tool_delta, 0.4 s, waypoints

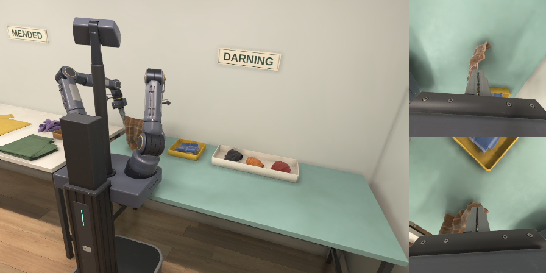R -280 633 1618, 1 100 5, 50 4 -87, 2. L -512 622 1683, 25 96 -7, 26 0 96, 2. Base. Camera 861, 3 40 92, 100 -8 0

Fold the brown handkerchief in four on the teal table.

R478522516506502500501 L505470516500501500502 B500500500
